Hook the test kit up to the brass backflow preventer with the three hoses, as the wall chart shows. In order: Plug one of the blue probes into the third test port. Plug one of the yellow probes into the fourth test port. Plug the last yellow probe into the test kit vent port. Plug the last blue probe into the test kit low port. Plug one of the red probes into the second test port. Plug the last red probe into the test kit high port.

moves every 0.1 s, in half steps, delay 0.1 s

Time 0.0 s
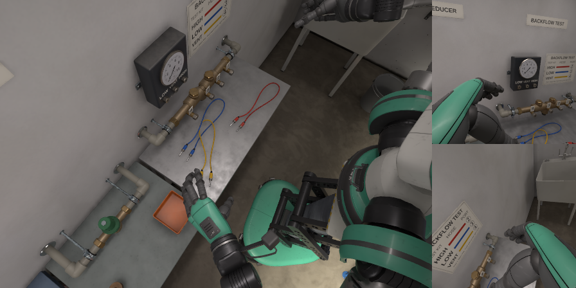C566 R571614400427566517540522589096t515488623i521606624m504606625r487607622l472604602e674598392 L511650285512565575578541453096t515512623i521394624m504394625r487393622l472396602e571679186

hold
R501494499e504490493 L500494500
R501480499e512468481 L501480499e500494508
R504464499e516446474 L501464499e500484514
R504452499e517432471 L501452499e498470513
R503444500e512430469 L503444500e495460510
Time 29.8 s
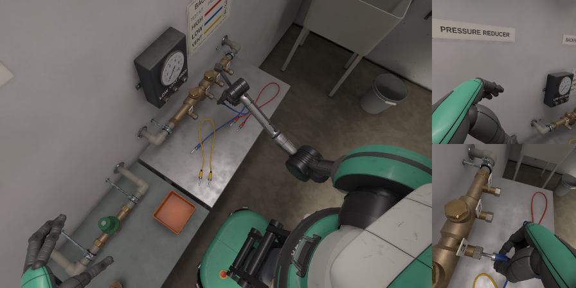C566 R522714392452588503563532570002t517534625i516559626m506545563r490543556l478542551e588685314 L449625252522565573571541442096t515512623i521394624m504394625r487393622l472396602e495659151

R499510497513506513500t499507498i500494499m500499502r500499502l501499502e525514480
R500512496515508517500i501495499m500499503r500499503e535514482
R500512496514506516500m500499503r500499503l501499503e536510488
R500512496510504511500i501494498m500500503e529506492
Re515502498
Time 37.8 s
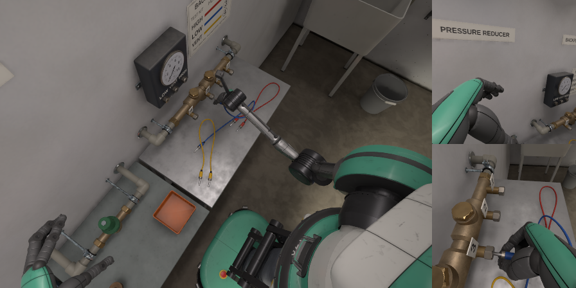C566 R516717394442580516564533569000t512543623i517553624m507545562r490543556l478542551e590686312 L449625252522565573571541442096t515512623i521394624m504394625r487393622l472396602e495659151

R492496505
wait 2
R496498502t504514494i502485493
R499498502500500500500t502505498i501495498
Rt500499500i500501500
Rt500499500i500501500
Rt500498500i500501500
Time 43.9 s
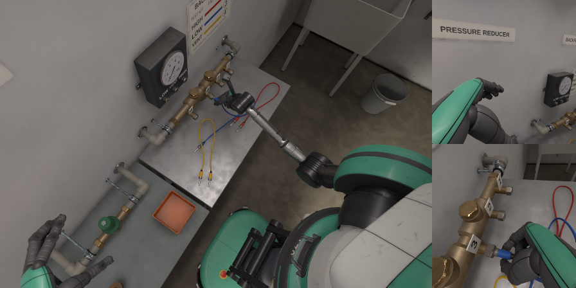C566 R516717394433573513552534578000t509541620i517557624m506546563r490543556l478542551e598688310 L449625252522565573571541442096t515512623i521394624m504394625r487393622l472396602e495659151

R520490491t504492503i499504501m500498507l500498503
R524490489
R523490491r500500502l500500502
R519492493501498503500m500500502r500500502
R509494496t501499501m500500502e516500501
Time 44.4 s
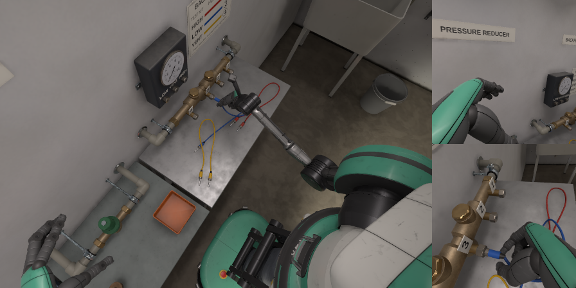C566 R522714391432572513551535579004t513533623i516562625m506543570r490541562l478540556e603689307 L449625252522565573571541442096t515512623i521394624m504394625r487393622l472396602e495659151

R503498499500500500500l500500502
Rt501498501i499501500m500500502r500500502
Rt501498500m500500502
Rt501502500i500499500m500500503r500499502l501499502
Rt501504500i500497500l501499502
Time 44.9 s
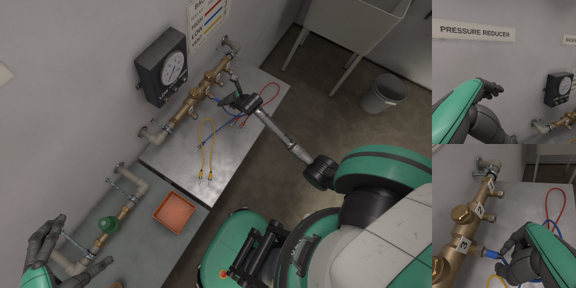C566 R522714391432572513551535579006t514532624i515563625m507543573r490541565l478540558e604689308 L449625252522565573571541442096t515512623i521394624m504394625r487393622l472396602e495659151

Rr500499501
Rt500504500i500496500
Rt500504500i500496500
Ri500499500
Rt500504500i500501500
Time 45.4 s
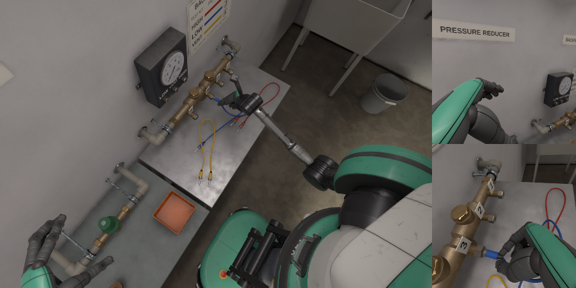C566 R522714391432572513551535579000t514537624i516559626m506543575r490540566l479539559e604689308 L449625252522565573571541442096t515512623i521394624m504394625r487393622l472396602e495659151

Rt501504500
Rt501505500
R500500500t501505500
Rt500507500
hold
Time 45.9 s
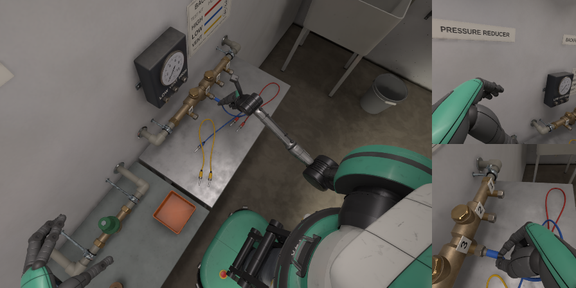C566 R522714391432572513551535579000t515540625i515561626m506543575r490540566l479539559e604689308 L449625252522565573571541442096t515512623i521394624m504394625r487393622l472396602e495659151

Rt501505498i501495499
Rt502512495i502488496m500500497r500500498l500500499
Rt502521492i503479493r500500497l501500497
Rt502526490i504476491m500500497
Ri504476491m500500497r500500497
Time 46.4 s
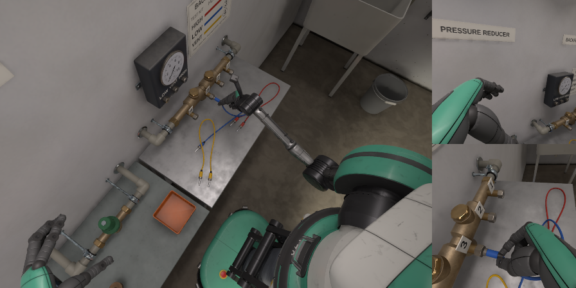C566 R522714391432572513551535579000t514542625i516559626m507544572r490540563l479539557e604689308 L449625252522565573571541442096t515512623i521394624m504394625r487393622l472396602e495659151

Rt504527489i505475490m500500497r500500497l501500498
Rt503527488i504474488m500500497l500500498
Rt503527488m500500497r500500497l500500498
Rm500500497l500500498
R495498504m500500497r500501497l500501498
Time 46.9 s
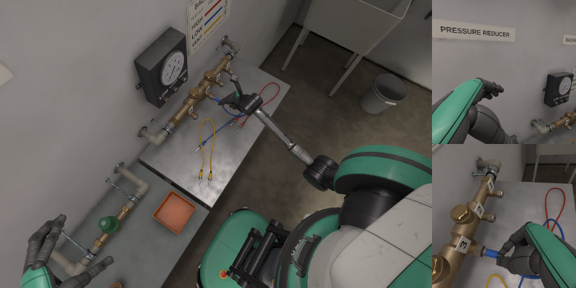C566 R522714391432572513551535578000t515543625i517559626m507544567r490540560l479539554e604689308 L449625252522565573571541442096t515512623i521394624m504394625r487393622l472396602e495659151

R490498508
R482498513m500500497r500501498l500501498
R476498515
R476500515
R477500514i504474489m500501499r499501499l500501499
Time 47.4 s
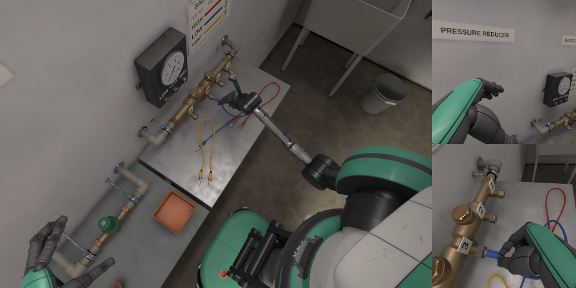C566 R521714392433573512552535578000t512542625i516559626m507544564r490541557l479540552e601689309 L450625251522565573570541442096t515512623i521394624m504394625r487393622l472396602e495659151

R487500509
R496500502
R501500498r500502499
R504500498
R504500498
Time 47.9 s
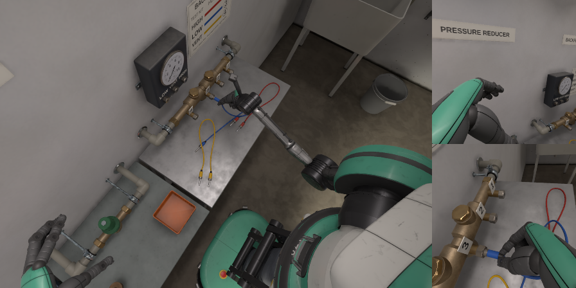C566 R521714392432573513552535578000t513542625i516559626m507545563r490543556l478541551e603689308 L449625252522565573571541442096t515512623i521394624m504394625r487393622l472396602e495659151

hold
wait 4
R503498499
R504498498
hold
hold
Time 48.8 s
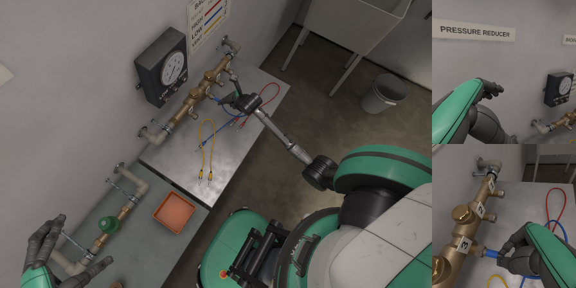C566 R521714391432572513551535579000t514542625i516559626m507545563r490543556l478541551e603689308 L449625252522565573571541442096t515512623i521394624m504394625r487393622l472396602e495659151

hold
R503498499t504524490i504477490r500500501
R502496501t502509496i501489495m500498503r500499502l500500503
Rt501491499i500502499m500500506r500499505l501498507
R504496500t501485499i499507499m500499507r500498506l500499505
Rt501485499i499508500r500499504l500499503
Ri499507500l500500502
Rt500497500i500503500m499500502r500500502
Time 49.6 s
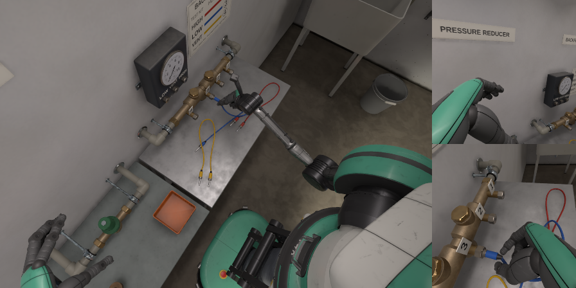C566 R522714392432572513551535579011t515528624i515565625m507543570r490541562l478540557e603689308 L449625252522565573571541442096t515512623i521394624m504394625r487393622l472396602e495659151

Rm499500502
Ri500499500m500500502r500500502l501500501
Rm500500502r500500502
R497500501m500500502
Rl500499501
Rr500499501
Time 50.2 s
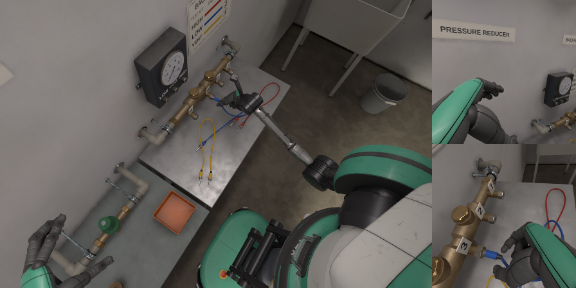C566 R522714392432572513551535579013t515527624i515567625m506543573r490541565l479540559e603689308 L449625252522565573571541442096t515512623i521394624m504394625r487393622l472396602e495659151

hold
hold
R506490499
R514480497
R523472493500496500500
R530468491502490501500
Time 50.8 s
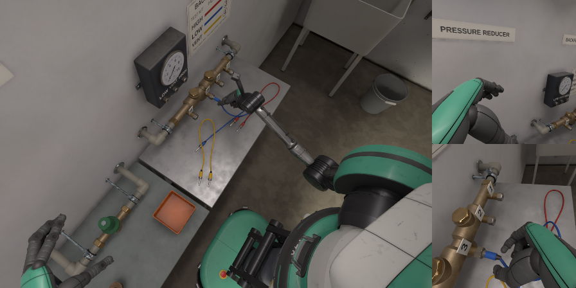C566 R524711391432572512550534579013t515527624i515567625m506543574r490540566l478539560e605689308 L449625252522565573571541442096t515512623i521394624m504394625r487393622l472396602e495659151

R533470485503482502500e549496501
R529476481503476502500
R520484477505468503500
R510492473507464504500
R506498468508462503500
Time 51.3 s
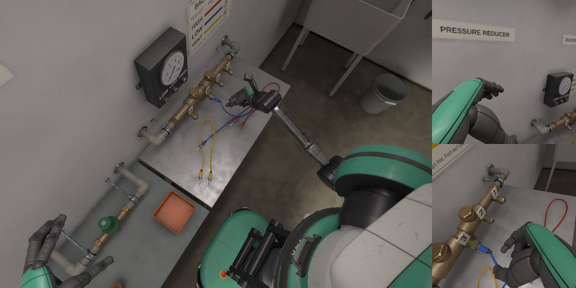C566 R530705385429570499530531590013t515527624i515567625m506543574r490540566l478539560e618688307 L449625252522565573571541442096t515512623i521394624m504394625r487393622l472396602e495659151

R503500466508462503500
R501502465507460504500
R499504461507460504500
R496506457505462503500
R493508455505462503500
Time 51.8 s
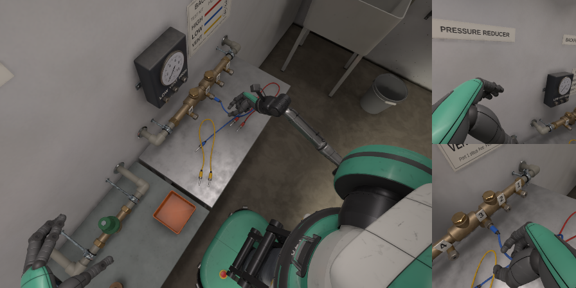C566 R530706374431570479495525597013t515527624i515566625m506543574r490540566l478539560e629684307 L449625252522565573571541442096t515512623i521394624m504394625r487393622l472396602e495659151

R490508456507462504500
R489510455507462504500
R486512451505462503500
R486514451505462503500
R485516450507462504500e518482521
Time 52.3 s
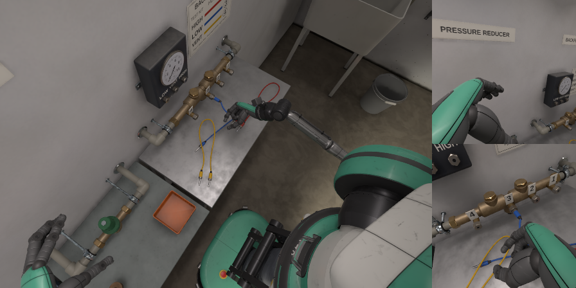C566 R527709361440570460462519590013t515527624i515566625m506543574r490540566l478539560e635680309 L449625252522565573571541442096t515512623i521394624m504394625r487393622l472396602e495659151

R485518450507462504500e512484522
R483520449507462504500
R482520450507462504500
R481520452507460504500
R480520454507462504500
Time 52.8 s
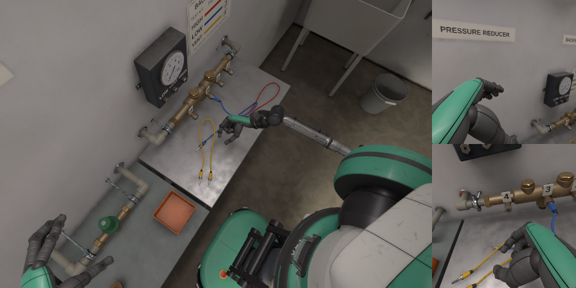C566 R522714347454571446432511572013t515527624i515566625m506543574r490540566l478539560e636677315 L449625252522565573571541442096t515512623i521394624m504394625r487393622l472396602e495659151

R481524455505462503500
R483524456506462502500
R482524458508462503500
R483526460507462504500
R483528463507462504500
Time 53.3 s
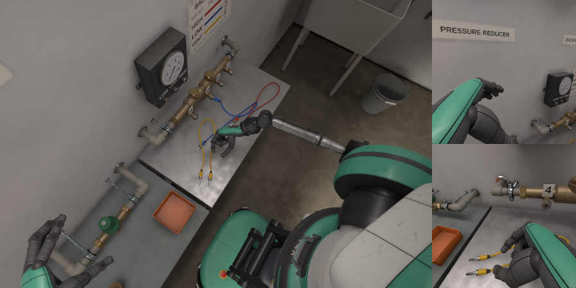C566 R518721336473574438411505545013t515527624i515566625m506543574r490540566l478539560e629678319 L449625252522565573571541442096t515512623i521394624m504394625r487393622l472396602e495659151

R484528466507462504500
R484532469507464504500
R485536471505466503500
R487538475506472502500
R491538480504480500500
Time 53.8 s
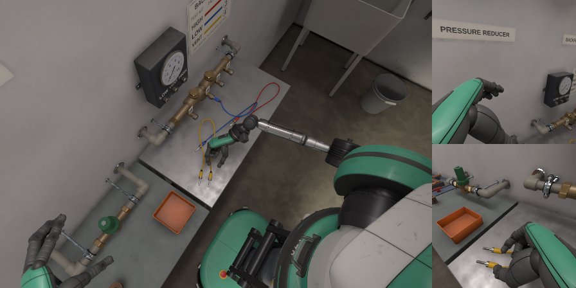C566 R514730327491577437401501515013t515527624i515566625m506543574r490540566l478539560e618681321 L449625252522565573571541442096t515512623i521394624m504394625r487393622l472396602e495659151

R494534487502488501500
R496526491502494501500
R499514494
hold
hold
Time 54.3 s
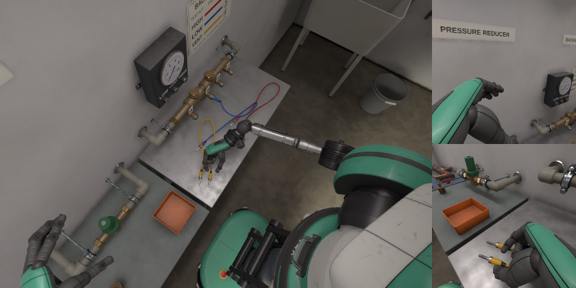C566 R513736325494578437400500509013t515527624i515566625m506543574r490540566l478539560e615682321 L449625252522565573571541442096t515512623i521394624m504394625r487393622l472396602e495659151

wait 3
R500502500
R498504496500502500500
R497506493500504500500
R497506493
R497508493500502500500
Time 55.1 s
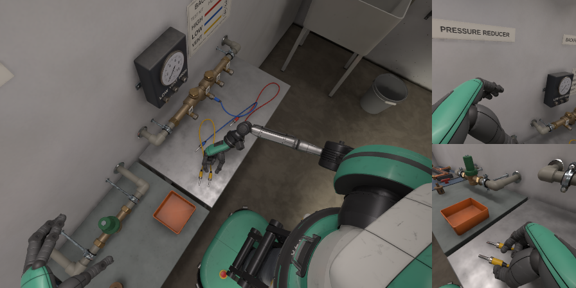C566 R513737324493578438401500511013t515527624i515566625m506543574r490540566l478539560e615683320 L449625252522565573571541442096t515512623i521394624m504394625r487393622l472396602e495659151

R497508493500504500500
R497508493
R497508493502504501500
R499508494
R499508494
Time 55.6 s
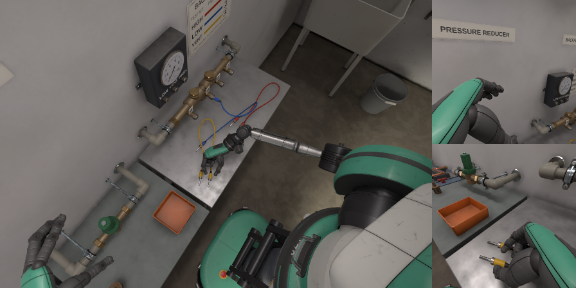C566 R512740322491578438401500514013t515527624i515566625m506543574r490540566l478539560e615683318 L449625252522565573571541442096t515512623i521394624m504394625r487393622l472396602e495659151

R499510497501502498500
R498510499
R500510500500500500500
R500510500
R500510500
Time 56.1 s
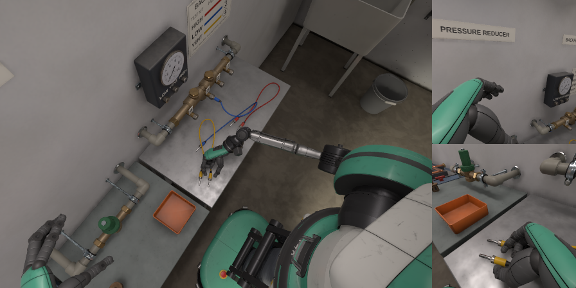C566 R512742322491578438401500514013t515527624i515566625m506543574r490540566l478539560e614684317 L449625252522565573571541442096t515512623i521394624m504394625r487393622l472396602e495659151

R500512500
R500512500
R500510500
R501500498t499502500
R503498499t499508498i500495499m500501499r500500499l500501499
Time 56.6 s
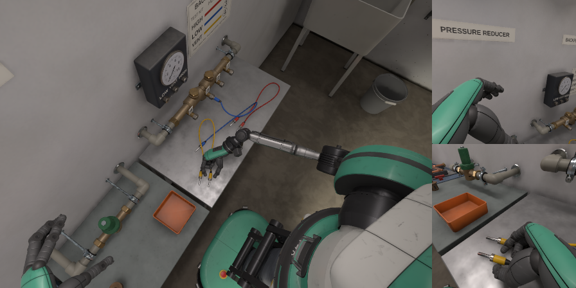C566 R512744322491578439401500514012t516527624i515566625m506543574r490540566l478539560e614684317 L449625252522565573571541442096t515512623i521394624m504394625r487393622l472396602e495659151

Rt500512497i501489497m500500497r500500497l501500497
Rt501513497i502488497l501501497
Rm500500497r500500497
Ri501493498m500500497r500500497l501501497
Rt500501500i500498500m500500497
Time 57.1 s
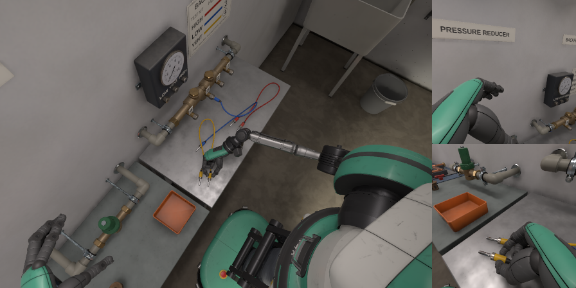C566 R512744322491578439401500514001t516536623i516559624m506543570r490540562l479540556e614684317 L449625252522565573571541442096t515512623i521394624m504394625r487393622l472396602e495659151

R500500500t499500500i499500500m500500497r500500497
R500504500t500504499i500496499m500500497r500500497l500500498
Rt501505498i501495498m500500497l500500498
Rt500508498i501493498m500500497r500501498l500500498
Rt500510497i501491497r500501498l500501498
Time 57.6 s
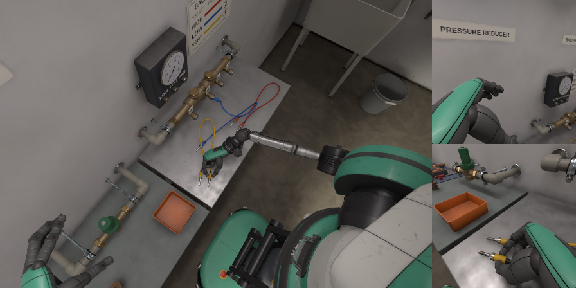C566 R512744322491578439401500514001t516535623i516559624m506543565r491540558l479540553e614684317 L449625252522565573571541442096t515512623i521394624m504394625r487393622l472396602e495659151

Rt501512496i502489496m500501498
Rt501514495i503486495r499501499
Rt501516494i503484494m500501499l500501499
Rt501518493i502482493m500501499r499501499
Rt501519493r500502499
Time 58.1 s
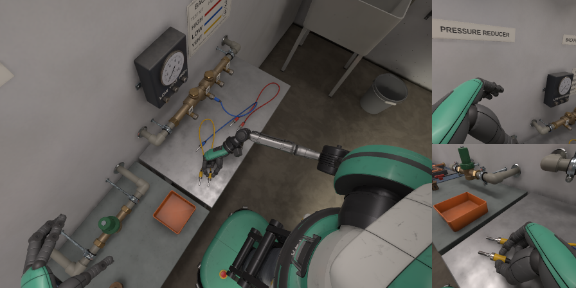C566 R512744322491578439401500514000t516536623i516558624m507545563r490541557l478542551e614684317 L449625252522565573571541442096t515512623i521394624m504394625r487393622l472396602e495659151

Ri503482493
hold
hold
R502494501
R502484501500502500500
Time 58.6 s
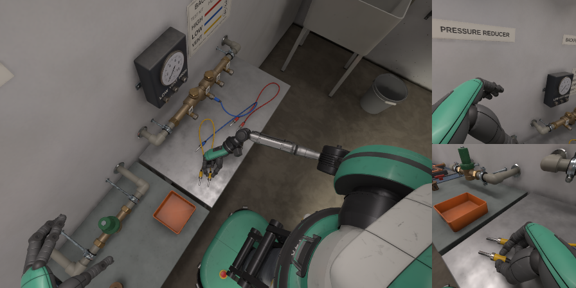C566 R512744322491578439401500514000t516537623i516558624m507545562r490543556l478542551e614684317 L449625252522565573571541442096t515512623i521394624m504394625r487393622l472396602e495659151

R501470506498508499500t501517494i503483494
R504462509497514498500t501509497i502490497
R505458510497522498500t500507498i501492498
R507460512496528495500
R506464513494532494500t501507498
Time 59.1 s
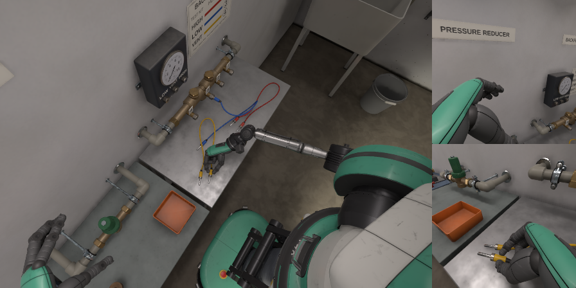C566 R513734325483577439404503529001t515536623i516559625m507545562r490543556l478542551e621682317 L449625252522565573571541442096t515512623i521394624m504394625r487393622l472396602e495659151

R506472516494536494500t502510497i502490496
R508474517493538496500t501509498i501491497
R508476517493536496500
R508478517494536494500
R507478519494536494500
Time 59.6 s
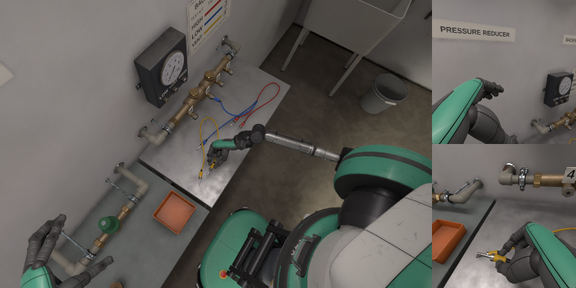C566 R514728329467575442420510559001t514536624i516559625m507545562r490543556l478542551e629682313 L449625252522565573571541442096t515512623i521394624m504394625r487393622l472396602e495659151

R508478521494536494500t502510497i502489497
R508480521496536495500t502509497i501490497
R507482523496536495500i502490497
R507484523494536494500
R507484523494538494500
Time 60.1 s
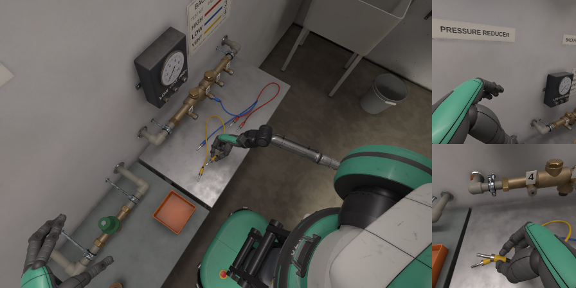C566 R516722335453574452444517581000t514536624i516558625m507545562r490543556l478542551e631684304 L449625252522565573571541442096t515512623i521394624m504394625r487393622l472396602e495659151

R507484523494538494500
R507486526494536494500t503509497
R507488526494536494500
R505488525496536495500
R504488524496536495500t503510497i501489496
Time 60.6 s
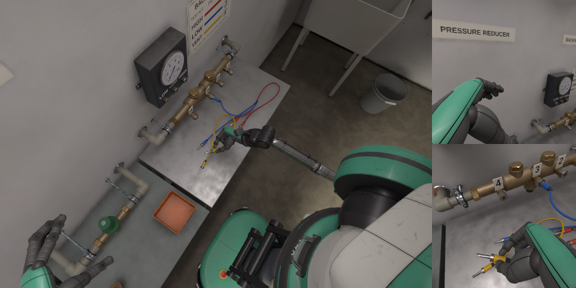C566 R518719343442574466475523594000t515536624i517558625m507545562r490543556l478542551e626689294 L449625252522565573571541442096t515512623i521394624m504394625r487393622l472396602e495659151

R504488524494536494500
R504490524494538494500e472510484
R502492523494538494500e479506503
R502492523494536494500t503509497i502490496e481502514
R501492524494536494500e481502519
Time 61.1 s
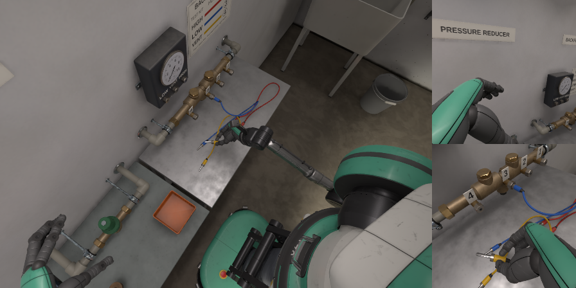C566 R518717349437576482508529595000t515536624i516558625m507545562r490543556l478542551e620691291 L449625252522565573571541442096t515512623i521394624m504394625r487393622l472396602e495659151

R499494523494536494500i501491497e477502521
R497494519494536494500e473504521
R497494519496536495500e465504513
R494494520496536495500e461504516
R493496519494534494500e462500523
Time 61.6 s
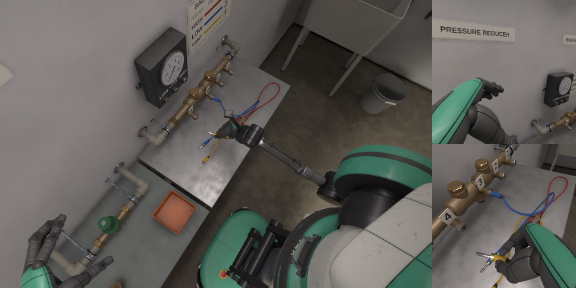C566 R518715356437578499540533586000t515537624i516558625m507545562r490543556l478542551e612692296 L449625252522565573571541442096t515512623i521394624m504394625r487393622l472396602e495659151

R490498520494528494500e462498523
R487498520496522495500e466496523
R488498516498514496500e474498519
R491498513498508499500e482500513
R496498507
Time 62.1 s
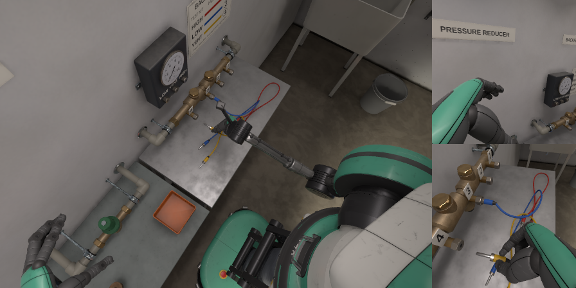C566 R515715361440580508556534576000t515537624i516558625m507545562r490543556l478542551e604691301 L449625252522565573571541442096t515512623i521394624m504394625r487393622l472396602e495659151

hold
hold
hold
R495498504499500497500
R490496508497502493500
R482492513493502488500
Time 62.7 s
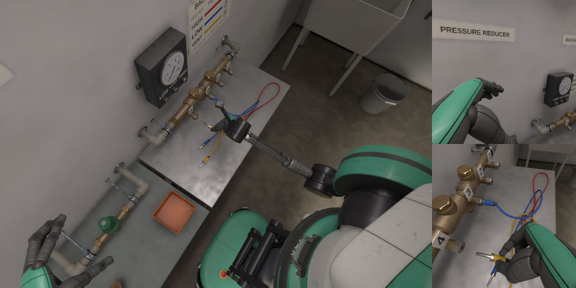C566 R514714361441581507556534575000t515537624i516558625m507545562r490543556l478542551e602691303 L449625252522565573571541442096t515512623i521394624m504394625r487393622l472396602e494659151

R478488517491502485500
R480490513493502486500
R485492509495502490500
Rt499505499
Rt499506498i501495498m500500501l500500501
